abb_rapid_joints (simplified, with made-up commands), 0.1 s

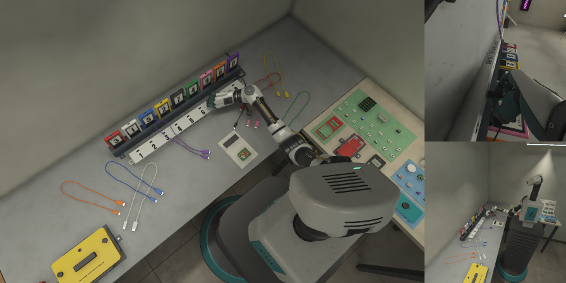R joints 24 18 72 80 -57 -135, 628 -224 49, 87 12 -48, -6 99 14, 5, tips 14 33 107, 18 60 109, 6 45 63, -10 43 56, -22 42 51. Torso joints 423. Base. Camera 95 194 1143, 29 -24 -93, -62 -78 1
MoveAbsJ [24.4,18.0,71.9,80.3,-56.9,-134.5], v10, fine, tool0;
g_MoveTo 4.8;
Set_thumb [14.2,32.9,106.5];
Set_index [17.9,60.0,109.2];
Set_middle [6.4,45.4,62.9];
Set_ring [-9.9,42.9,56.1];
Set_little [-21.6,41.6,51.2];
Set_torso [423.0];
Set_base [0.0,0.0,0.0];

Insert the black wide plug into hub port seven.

MoveAbsJ [24.3,18.2,72.0,80.6,-56.8,-134.7], v20, fine, tool0;
g_MoveTo 8.1;
Set_thumb [14.2,29.0,107.5];
Set_index [17.9,63.0,109.3];
Set_middle [6.4,45.4,62.8];
Set_ring [-10.0,43.0,55.7];
Set_little [-21.9,41.6,51.5];
Set_base [-0.1,0.0,0.0];
